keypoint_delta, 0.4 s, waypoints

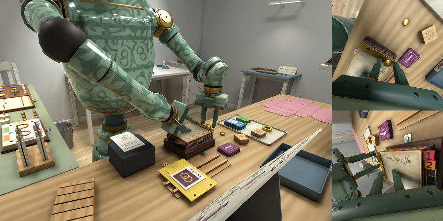R 103 315 660, 65 54 54, -42 84 -34, 25. L 179 312 679, 1 100 0, 87 -1 -50, 33. Base. Camera 1212, 1 36 93, 100 -3 0

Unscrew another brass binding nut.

R500501500502497501498504498 L500508500500500500500500500 B500500500
